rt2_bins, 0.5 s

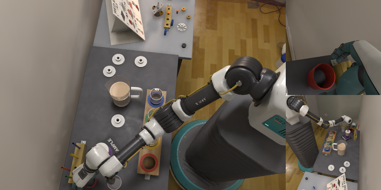R 579 -462 70, 0 0 -100, 97 -23 0, 75, tips 15 2 125, 24 92 126, 6 91 125, -10 40 66, -21 39 59. Base. Camera 479 -233 1275, -29 -21 -93, -59 80 0

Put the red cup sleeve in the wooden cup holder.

0 129 129 106 129 129 128 98 128 131 128 128 124 128 128 123 128 128 128 128 128 128 128 128 128 128
